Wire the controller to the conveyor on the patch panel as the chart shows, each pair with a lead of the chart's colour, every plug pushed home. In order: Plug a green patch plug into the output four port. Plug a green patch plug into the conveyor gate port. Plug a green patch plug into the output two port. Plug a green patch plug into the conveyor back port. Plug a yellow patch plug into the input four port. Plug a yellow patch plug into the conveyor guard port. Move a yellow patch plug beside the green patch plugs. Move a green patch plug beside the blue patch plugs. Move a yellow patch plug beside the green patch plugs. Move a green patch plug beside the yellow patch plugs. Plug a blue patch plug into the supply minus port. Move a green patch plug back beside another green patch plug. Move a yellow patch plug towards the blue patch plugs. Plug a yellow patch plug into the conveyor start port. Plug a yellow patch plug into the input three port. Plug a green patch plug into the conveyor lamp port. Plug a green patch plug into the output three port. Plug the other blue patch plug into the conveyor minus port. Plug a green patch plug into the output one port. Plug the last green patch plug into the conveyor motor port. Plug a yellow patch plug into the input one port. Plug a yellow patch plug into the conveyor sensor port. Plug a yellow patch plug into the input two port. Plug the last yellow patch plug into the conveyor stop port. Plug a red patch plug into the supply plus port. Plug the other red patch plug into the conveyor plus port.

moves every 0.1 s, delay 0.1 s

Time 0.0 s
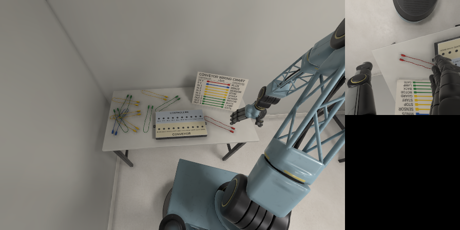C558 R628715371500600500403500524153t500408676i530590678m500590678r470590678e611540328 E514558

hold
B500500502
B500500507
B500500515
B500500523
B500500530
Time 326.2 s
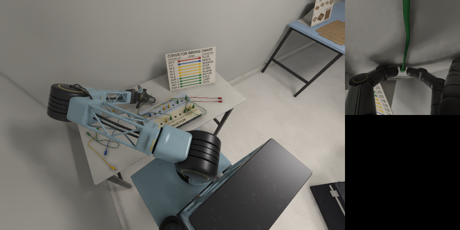C558 R455741449529573562416489553016t500479657i530624658m500518660r470624657e410606330 E463558

Rt500502501m500495500
Rt500502501m500495500
Rt500499501m500499500
Rt500502499i500499500m500493496r500498502
Rt500508496i500496503m500485491r500494505
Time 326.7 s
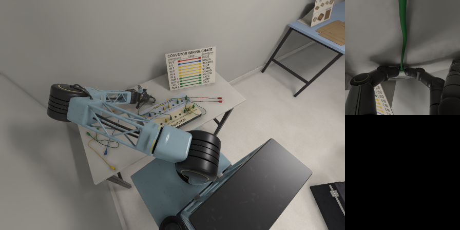C558 R455741449529573562416489553011t500481657i530624658m500514660r470624657e410606330 E463558

Rt500513493i500492506m500478485r500493506
Ri500490508m500480487r500492506
Rt500514493i500489509m500479487r500492506
Rt500513494i500489509r500492506
R502505499r500492505
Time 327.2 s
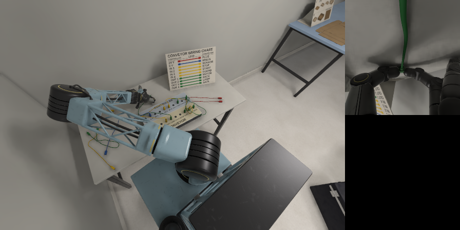C558 R454741449527573563416487552007t500482656i530620661m500512659r470613666e410606330 E463558

R502495499i500489508r500492505
R501482500r500492505
R501462500r500492505
R501446500i500493504r500492505
R505443498498500499500i500493504r500494503
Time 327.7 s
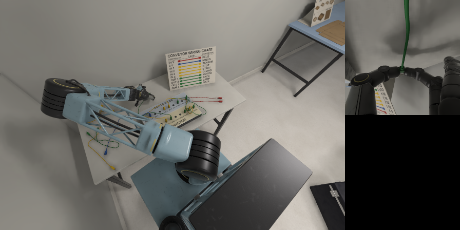C558 R454727448529573562415490552007t500482656i530608670m500512659r470601674e412593328 E463558

R509448498496501501500
R512456498494501502500i500493504
R515466497492501504500r500497501e540439523
R517475496490502505500e546444529
R517478496489502506500e552447531
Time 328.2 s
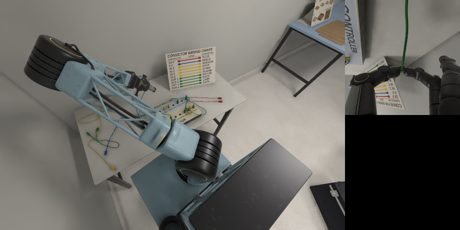C558 R461706447526580553416491554007t500483656i530600675m500512659r470596676e429562336 E463558

R517484497489502506500e555453533
R516491496489502506500e556462535
R515495497489501507500e556469535
R515496498488501507500e556474533
R515497498488502507500e555479532
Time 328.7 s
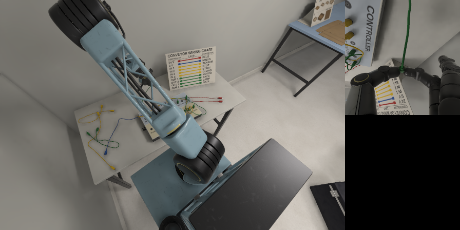C558 R469701444519591537418494558007t500483656i530599675m500512659r470595676e455543352 E463558

R515499498488502508500e554483530
R514499498489502508500
R515499498489502508500
R515499497488502508500e547494525
R517500497487502509500e546497524
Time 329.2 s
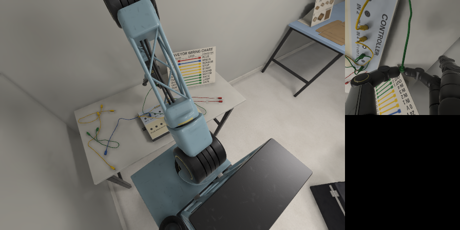C558 R477700443509598518421496561007t500483656i530599675m500512659r470595676e479537365 E463558

R518500497487502510500e545500523
R521499497485503511500e544503523
R526499495482504514500e545507525
R529500493480504516500e543513527
R533500491479505517500e543517528
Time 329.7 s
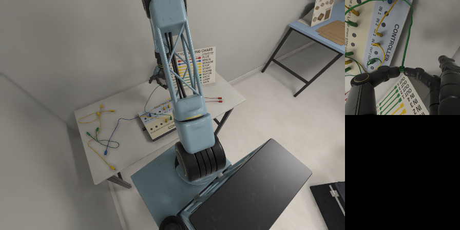C558 R488700439489599490425498566007t500483656i530599675m500512659r470595676e500539376 E463558

R533500490479505517500e547521529
R534499488479505518500e552524528
R536500485480505518500
R538501482480506518500
R537502480482506517500
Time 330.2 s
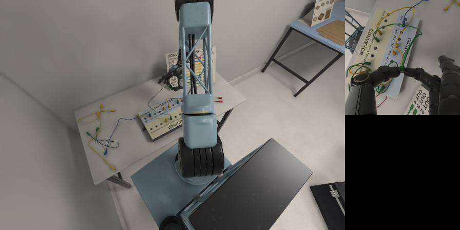C558 R505699431460582460431501572007t500483656i530599675m500512659r470595676e524550389 E463558

R532506482486504513500e548526516
R523507486491502509500
R512505492495501505500
R503502497t500511494i500498500m500481489r500499500
Rt500508496i500497501m500486493r500497501
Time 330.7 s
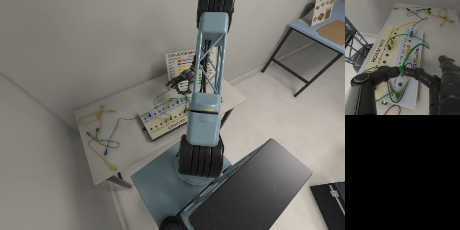C558 R515701425447569451433502574007t500483656i530598675m500512659r470595676e539558393 E463558

Rt500505498i500497501m500490496
Ri500496502r500499501
Ri500497501m500490495r500501500
hold
R503501501
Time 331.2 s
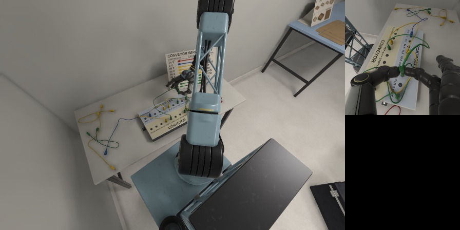C558 R515701425447569451433502574008t500482657i530593677m500513661r470593677e539558394 E463558

R511503508
R518509514500501501500
R518528514500501502500
R513544508500501503500t500506497i500501500m500488493r500501499
R505545504
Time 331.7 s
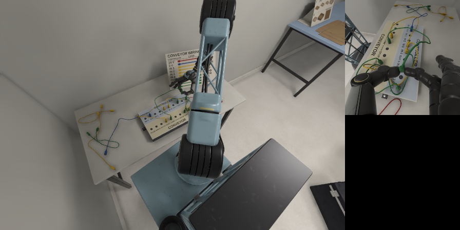C558 R522711430445568451434501575008t500482657i530594677m500513660r470594677e545570399 E463558

R502533501501500500500t500508496m500486492
R499517499t500509495m500484490
Rt500510494m500482489
Rt500509495m500484490
Rt500505498i500498500m500490495r500498501
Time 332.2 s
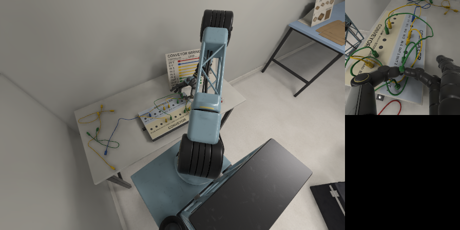C558 R522720430445568451434500575007t500482657i530594677m500513660r470594676e546577402 E463558

R500500500i500499500r500499501
R500500500
Ri500501500r500501500
R499502499
R499505499
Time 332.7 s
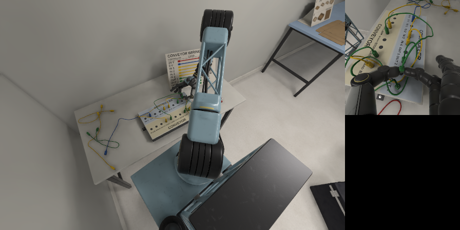C558 R522721430445568451434500575008t500482657i530594677m500513660r470594677e546577402 E463558

R499506499
R499505500
R499505500
R500505500
R500504499
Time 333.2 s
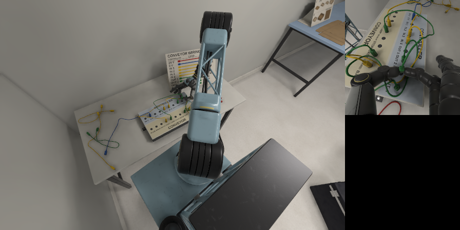C558 R522724430445568451434500575008t500482657i530594677m500513660r470594677e546579403 E463558

R500503499
R500503499
R500503500
R500503500
R500502500
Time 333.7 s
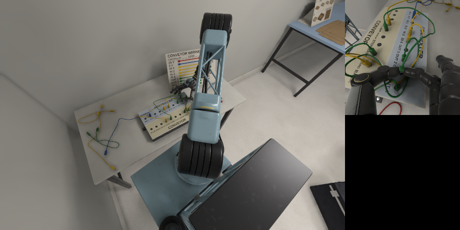C558 R522725430445568451434500575008t500482657i530594677m500513660r470594677e546580403 E463558

R500503500
Rt500507497i500501499m500487493
R500500500t500509495m500485491
Rt500510495m500483490
hold
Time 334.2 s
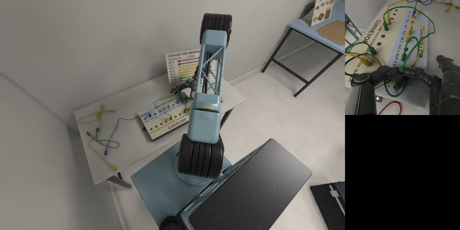C558 R522725430445568451434500575007t500482657i530595676m500513660r470594677e547580403 E463558

Rm500482490
hold
hold
R499500499i500499501m500484491
R499501499t500506497i500497502m500489494r500498501
R499502500i500498501m500489495r500499500
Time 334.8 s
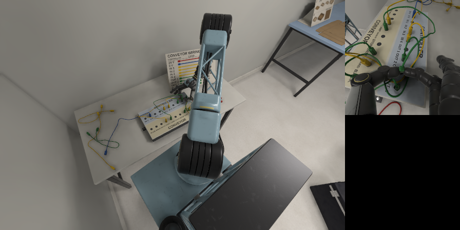C558 R522725430445568451434500575007t500482657i530594677m500512660r470594677e546580403 E463558

R500503500t500507497i500499500m500488494
Rt500509496i500501499m500486492r500501499
Rt500508497i500501500m500487493
Rt500509496i500501500m500486492
Rt500510495m500483490
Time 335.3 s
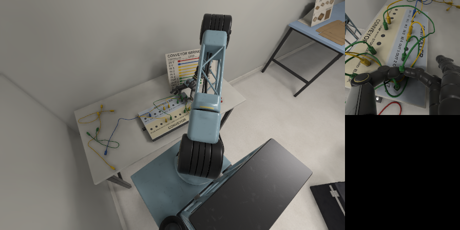C558 R522726430445568451434500575007t500482657i530594677m500513660r470594676e547581404 E463558

Rt500511494m500481489
Rt500513493m500478487
R499503499t500514493m500477486
R498506498t500511494i500499500m500482489r500499501
R498508498t500508496m500486493r500498501
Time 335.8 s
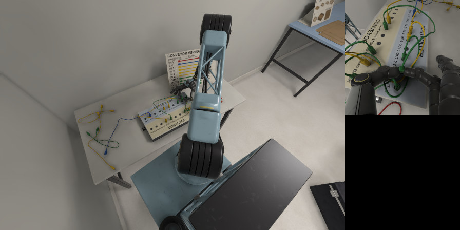C558 R522727430446568451434500575007t500482657i530594677m500512660r470594676e546582404 E463558

R498510498t500510495m500484491r500499501
R498511499t500511495i500501500m500481489
R498511499t500513494m500479487r500501500
R498508499t500514493m500477486
hold
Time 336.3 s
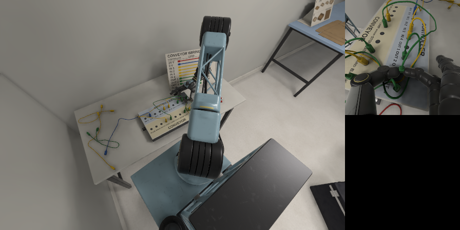C558 R522729430446568451434500575007t500482656i530594677m500512659r470594677e547583405 E463558

hold
R498503499t500513494i500503498m500480488r500503498
R498500499t500506498i500515492m500491495r500515492
R498499499t500498501i500521488m500504500r500517491
Rt500495501i500522487m500509501r500521487
Rt500495501i500516489m500509501r500516489
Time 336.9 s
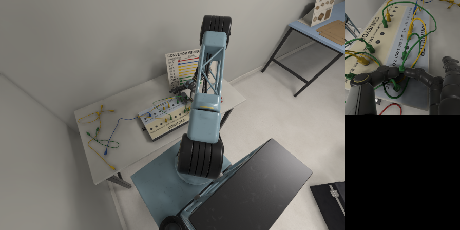C558 R522729430445568451434500575012t500480657i530613666m500515659r470611668e547583404 E463558

Rt500496501i500511491m500507501r500513490
Rt500497501m500503501r500508493
Rt500499500i500503497m500501500
R501498500t500499500i500504496
R504488503m500501500r500504497
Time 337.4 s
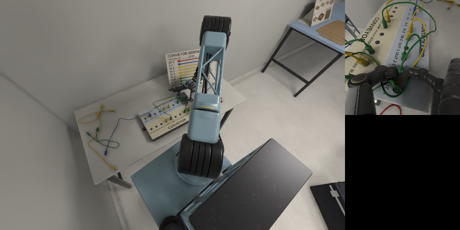C558 R521729430445568451434500575022t500476658i530621660m500521660r470621660e547583404 E463558

R507475506i500505496
R502459504500499500500i500503497r500503497
R492450497500498500500i500503497
R475455483500495501500e481458483
R460468470500493501500e474463485
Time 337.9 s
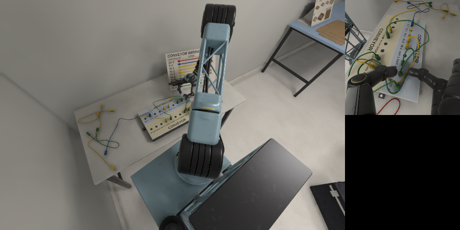C558 R519709429447569450432500573023t500476658i530625657m500522660r470625657e543567398 E463558

R451481464500491501500e471471487
R449488462500491501500e470477489
R449494461500490501500
R449497461501490501500
R449499461501490501500
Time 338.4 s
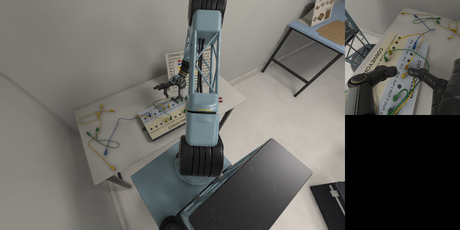C558 R493703409455569443420498561023t500476658i530625657m500522660r470625657e528555392 E463558

R449499460500490501500
R448499460500490501500
R448499461501490501500
R449499461501490501500e465494492
R449499461501490501500e463496492
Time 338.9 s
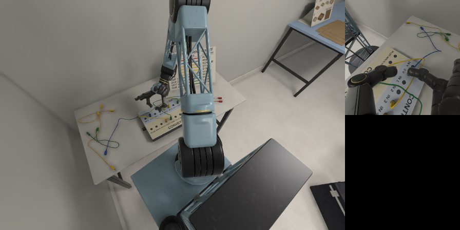C558 R466703388465569436411496545023t500476658i530625657m500522660r470625657e512550388 E463558

R449499461500490501500e464497492
R449499462501490501500e465499491
R449499461501490501500e465500490
R448499461501490502500e464502490
R449499461500490502500
